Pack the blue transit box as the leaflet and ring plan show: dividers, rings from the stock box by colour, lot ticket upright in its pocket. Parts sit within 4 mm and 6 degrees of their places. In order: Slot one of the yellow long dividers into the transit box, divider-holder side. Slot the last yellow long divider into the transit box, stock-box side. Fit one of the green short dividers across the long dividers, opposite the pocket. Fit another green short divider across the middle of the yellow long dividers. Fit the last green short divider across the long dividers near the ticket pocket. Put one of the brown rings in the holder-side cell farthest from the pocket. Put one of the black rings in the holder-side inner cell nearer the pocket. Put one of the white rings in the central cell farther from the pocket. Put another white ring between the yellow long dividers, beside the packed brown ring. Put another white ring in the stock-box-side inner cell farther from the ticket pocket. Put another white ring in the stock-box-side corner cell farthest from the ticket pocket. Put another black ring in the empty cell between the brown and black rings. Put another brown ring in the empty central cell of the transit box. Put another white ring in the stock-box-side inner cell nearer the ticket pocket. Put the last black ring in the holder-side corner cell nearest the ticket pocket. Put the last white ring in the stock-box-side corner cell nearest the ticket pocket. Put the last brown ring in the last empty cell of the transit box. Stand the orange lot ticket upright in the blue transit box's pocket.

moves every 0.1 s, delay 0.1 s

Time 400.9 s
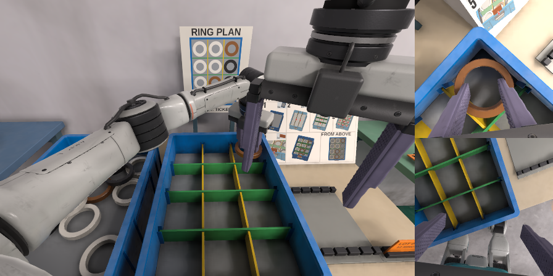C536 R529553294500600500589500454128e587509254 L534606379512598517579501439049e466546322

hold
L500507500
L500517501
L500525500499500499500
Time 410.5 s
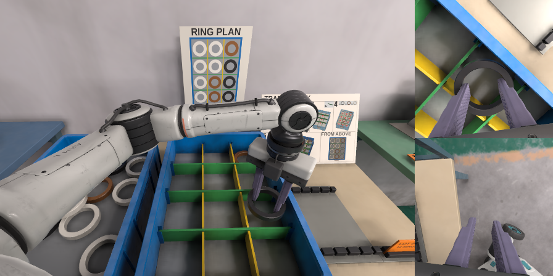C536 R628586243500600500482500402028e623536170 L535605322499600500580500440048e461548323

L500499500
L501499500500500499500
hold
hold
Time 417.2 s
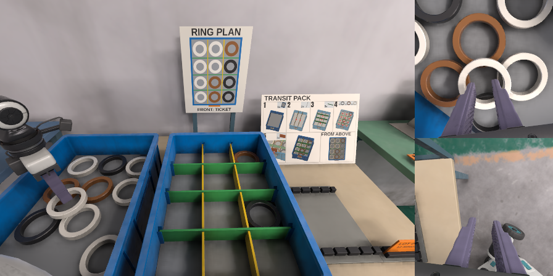C536 R628586243500600500482500402028e623536170 L396610329501600500579500439028e366530261

L500515499
L500513499
L500507500
hold
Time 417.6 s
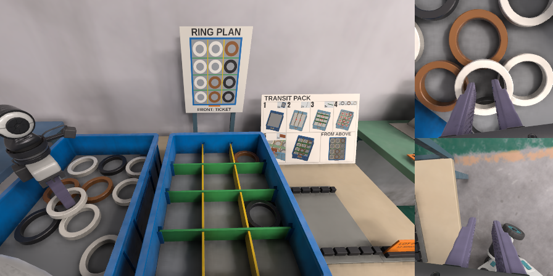C536 R628586243500600500482500402028e623536170 L396615329500600500580500439028e366530263

hold
L501500500500500500523
hold
L500500500
hold
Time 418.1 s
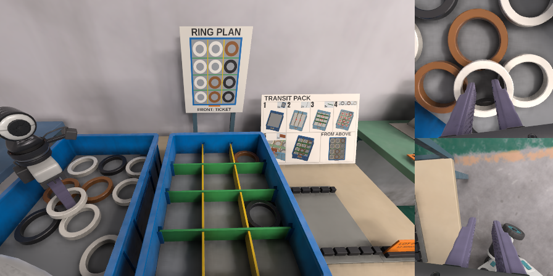C536 R628586243500600500482500402028e623536170 L396616329500600500580500440028e366530263

hold
hold
L501499500
L507491501
L517482503
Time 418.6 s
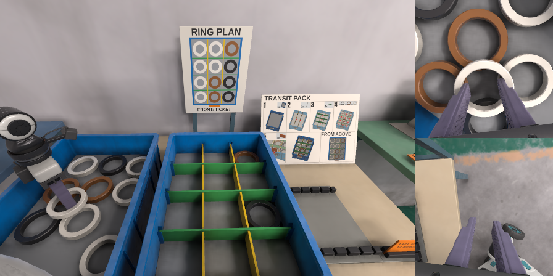C536 R628586243500600500482500402028e623536170 L396616329500600500580500440048e366530263

L531477506
L543475508
L548475509
L549475509
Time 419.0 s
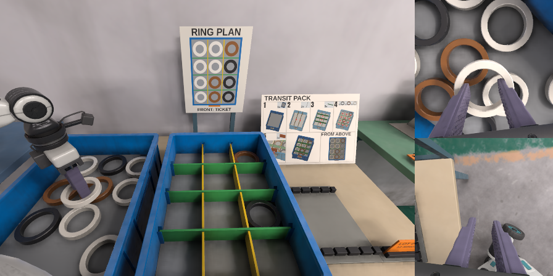C536 R628586243500600500482500402028e623536170 L411605332500600500580500440048e367532269

L550477509
L551480509
L552484509
L553488510
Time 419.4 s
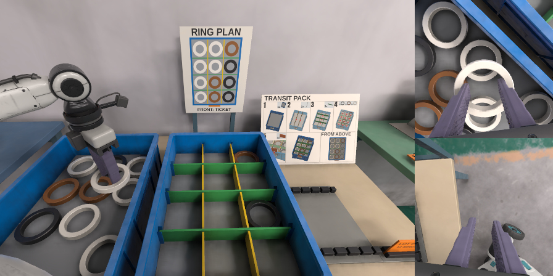C536 R628586243500600500482500402028e623536170 L430597336499600500580501440048e374538287

L554492510e536510544
L554496510e539506540
L554499510e541504536
L555503510e545507533
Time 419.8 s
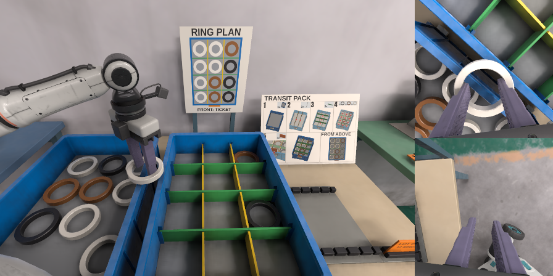C536 R628586243500600500482500402028e623536170 L457593341499600500580500440048e390543306

L554508510e545508528
L553512509
L552515509
L552516509
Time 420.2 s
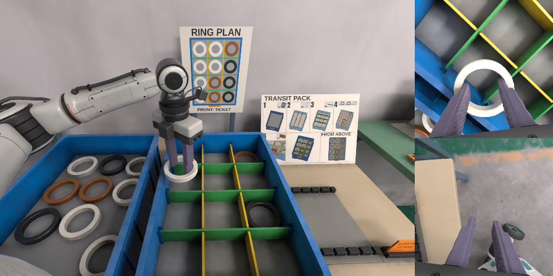C536 R628586243500600500482500402028e623536170 L478596344499600500580500440048e410546319

L551517509
L548517509
L538513507
L527509505
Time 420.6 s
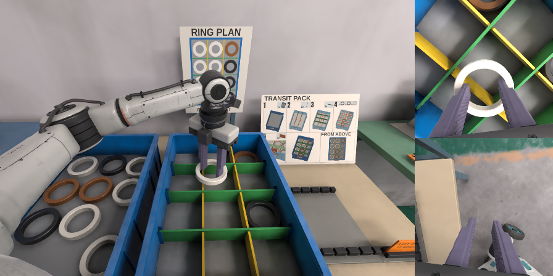C536 R628586243500600500482500402028e623536170 L502604349499600499580500440048e430549325

L514505504
hold
hold
L499499500
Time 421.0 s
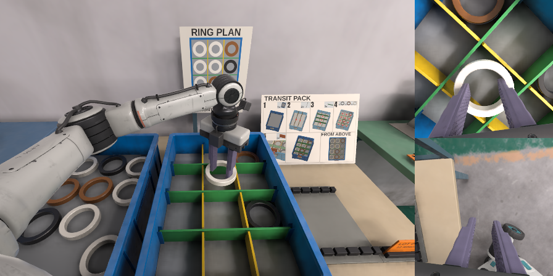C536 R628586243500600500482500402028e623536170 L507606350500600500580500440048e438550326

hold
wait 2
L499499500
hold
hold
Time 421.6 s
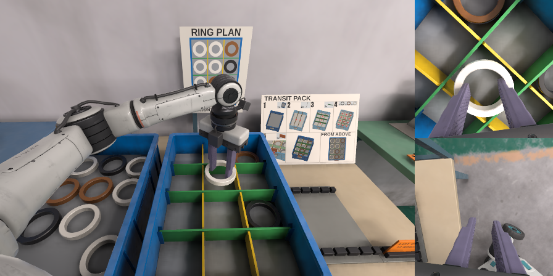C536 R628586243500600500482500402028e623536170 L507606350500600500580500440048e437550326

hold
L500508499
L501517499
L501525499
L501528500500501500500e498509498
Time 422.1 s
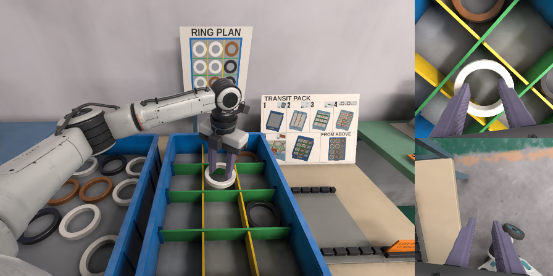C536 R628586243500600500482500402028e623536170 L507609350500600500580500439048e437552325

L500525500
L499517500
L500509500
hold
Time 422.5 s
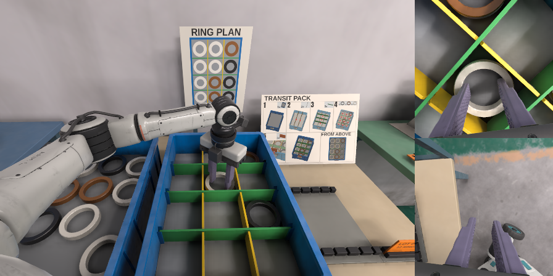C536 R628586243500600500482500402028e623536170 L507620350500600500579500439048e437556325

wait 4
L500501499
hold
hold
hold
L500501500500500500490
L500501500500500500490
L500501500500500500490
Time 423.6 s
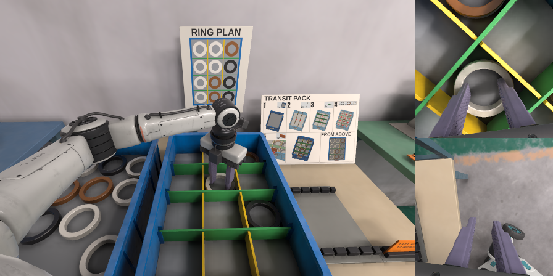C536 R628586243500600500482500402028e623536170 L507621350500600500579500439048e437556325

hold
L500501500500500500490
L500500500500500500491
hold
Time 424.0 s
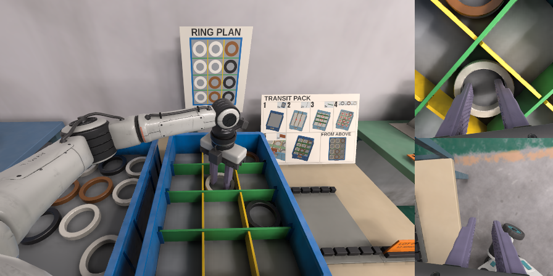C536 R628586243500600500482500402028e623536170 L507621350500600500579500439038e437556324

hold
hold
hold
L500494500
L500483500
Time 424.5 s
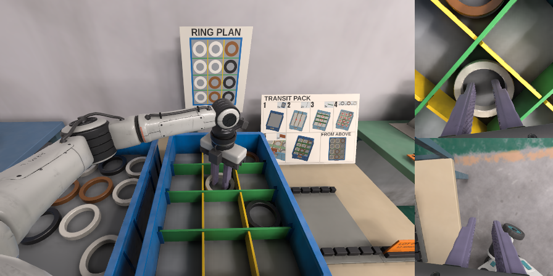C536 R628586243500600500482500402028e623536170 L507621349500600500579500439029e437556325

L498473501
L495469502
L486471504
L473477508
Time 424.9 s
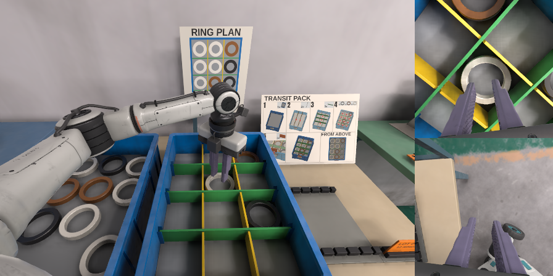C536 R628586243500600500482500402028e623536170 L506609350500600500579500439029e436552325

L461481511
L456481513e465487495
L454481513e465488493
L453482513e467492491
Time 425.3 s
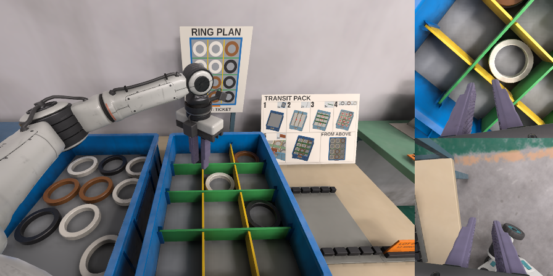C536 R628586243500600500482500402028e623536170 L488600355500600500579500439029e424547324

L452485514e470494490
L452488515e471493489
L451491514
L451493514
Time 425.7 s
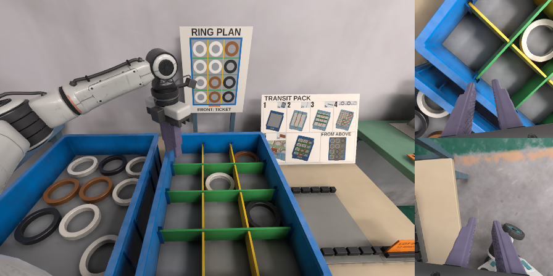C536 R628586243500600500482500402028e623536170 L470594360500600500579500439029e409544319

L450496514
L450499514
L454506514
L461516512
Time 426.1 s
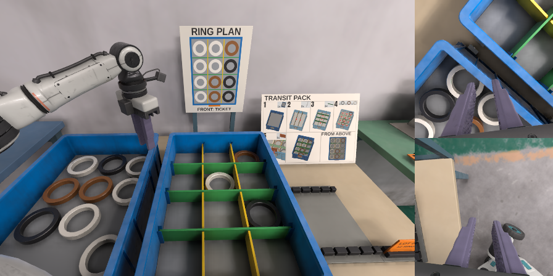C536 R628586243500600500482500402028e623536170 L448592366500600500579500439029e398542313

L472529508
L485540505
L494540502e496507496
L498531500e497503497
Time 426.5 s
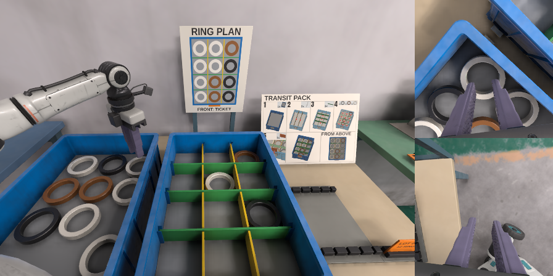C536 R628586243500600500482500402028e623536170 L435606370500600500579500439029e393545309

L500518500
L500508500
hold
hold
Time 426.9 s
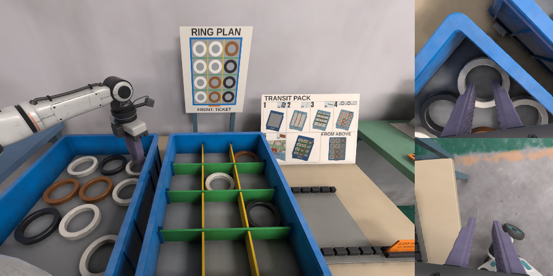C536 R628586243500600500482500402028e623536170 L435613370500600500579500439029e392547308

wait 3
L501499500
hold
hold
L500500501
hold
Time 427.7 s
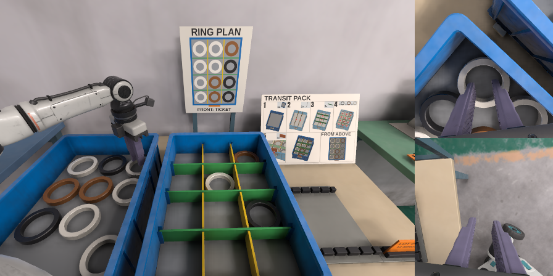C536 R628586243500600500482500402028e623536170 L435613370500600500579500439029e392547308

L500501500
L499508500
L499515500
L499517500500499500500
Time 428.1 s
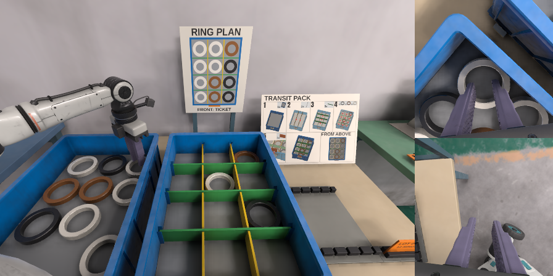C536 R628586243500600500482500402028e623536170 L435614370500600500579500439029e392547309

L500515500
L500508500
hold
hold
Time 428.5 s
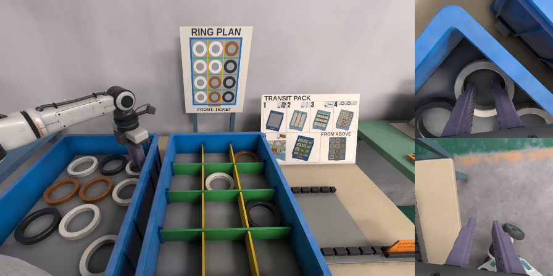C536 R628586243500600500482500402028e623536170 L435620370500600500580500440029e393549308

L500500500
L500500500500500500523
hold
hold
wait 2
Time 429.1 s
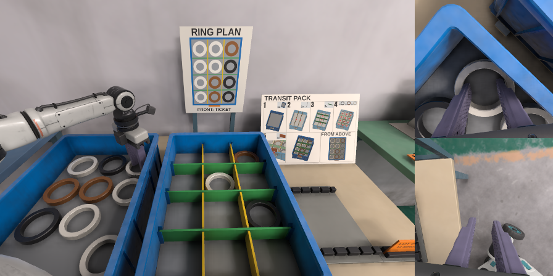C536 R628586243500600500482500402028e623536170 L435620370500600500580500440043e393548308

hold
L500499500
L500490500
L500477500
L500463500
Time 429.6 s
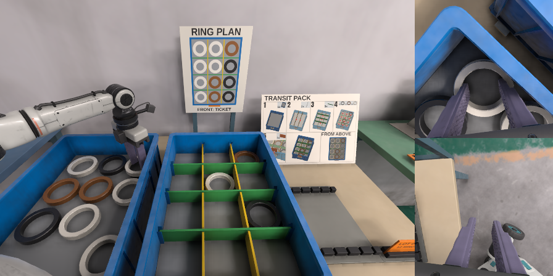C536 R628586243500600500482500402028e623536170 L435619370500600500580500439050e393548308

L500455500
L500454500
L502458500
L509471501
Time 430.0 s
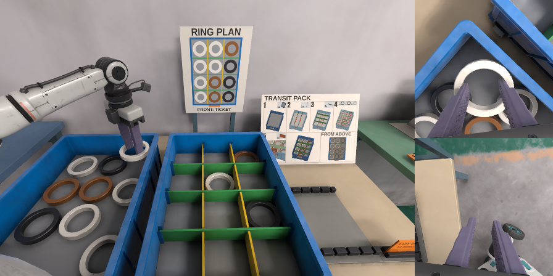C536 R628586243500600500482500402028e623536170 L435599370500600500580500439050e393544309

L519484502
L532493504
L543498505e528499518
L549500506e533499519
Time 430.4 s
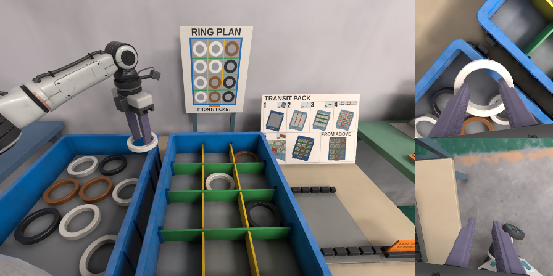C536 R628586243500600500482500402028e623536170 L443592371500600500580500440050e399543313

L550500506e535498518
L550500506
L551500505
L551502505
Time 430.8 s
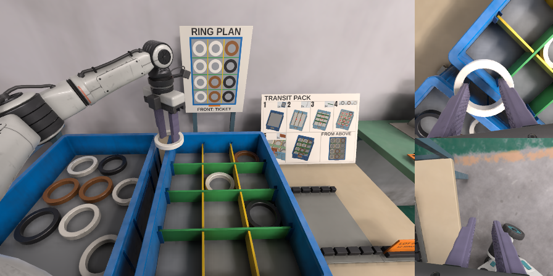C536 R628586243500600500482500402028e623536170 L464592374499600500580500440050e414542321

L550505506
L549510506
L547515505
L544519505
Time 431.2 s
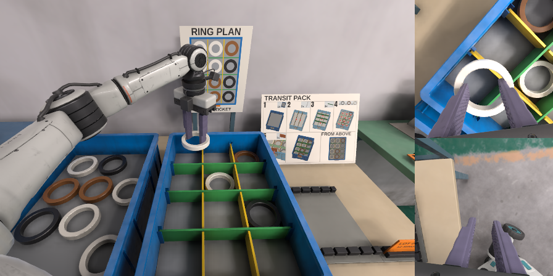C536 R628586243500600500482500402028e623536170 L489596377499600499580500440050e434542326

L540521505
L531519503
L520515502
L509508502
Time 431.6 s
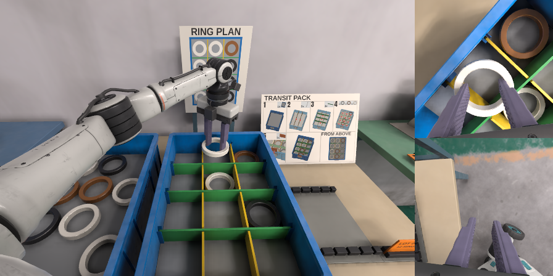C536 R627586243500600500482500402028e623536170 L505604378499600500580500440050e451544326

hold
hold
hold
L500508500
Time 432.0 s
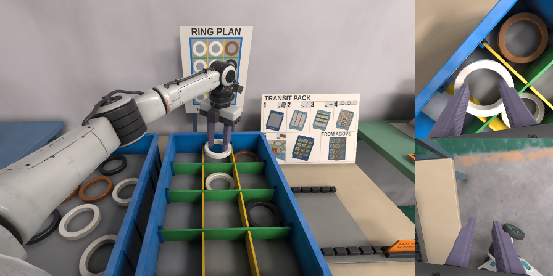C536 R628586243500600500482500402028e623536170 L506605379500600500580500440050e454545325

L500517499
L500526499
L500529499e499510499
L500525499
